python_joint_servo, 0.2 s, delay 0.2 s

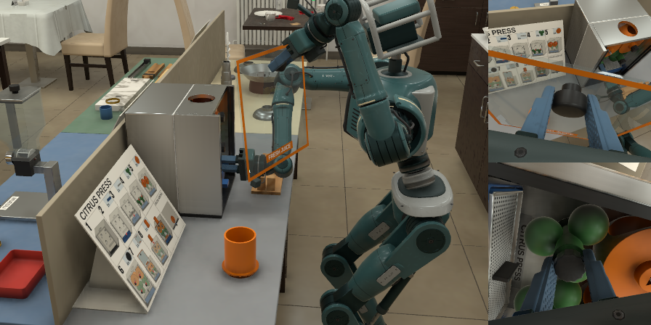R joints 98 -14 -137 90 -164 93 20, 557 63 910, 100 0 0, 0 47 88, 31. L joints 150 75 -82 91 -65 105 3, 343 388 1324, 66 -36 -67, -48 -88 -1, 35. Torso joints 330. Base. Camera 251 1732 1685, 12 -90 -41, -99 -13 -1
right.servo_j([1.707, -0.239, -2.387, 1.569, -2.871, 1.631, 0.350])
right.gripper.move(0.031)
left.servo_j([2.620, 1.316, -1.435, 1.593, -1.127, 1.837, 0.061])
left.gripper.move(0.035)
torso.move(0.330)
base.move(0.000, 0.000, 0.000)

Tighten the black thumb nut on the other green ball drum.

right.servo_j([1.701, -0.228, -2.383, 1.573, -2.890, 1.638, 1.297])
right.gripper.move(0.001)
left.servo_j([2.622, 1.315, -1.433, 1.594, -1.126, 1.836, 0.063])
left.gripper.move(0.000)
